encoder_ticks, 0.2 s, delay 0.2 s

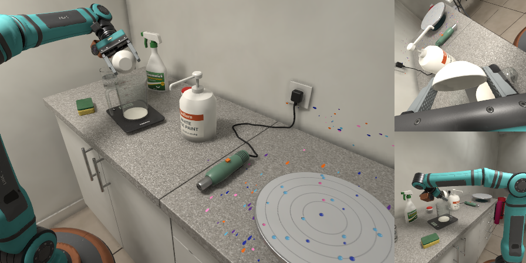R joints -27 -1 96 -48 112 -39, 570 85 229, -6 -81 -58, -86 34 -38, 83. Camera 81 -810 575, 57 62 -54, 72 -69 -2
1742,2035,3142,1498,3318,1609,83

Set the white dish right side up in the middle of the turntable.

1859,1970,3172,1638,3268,1704,73
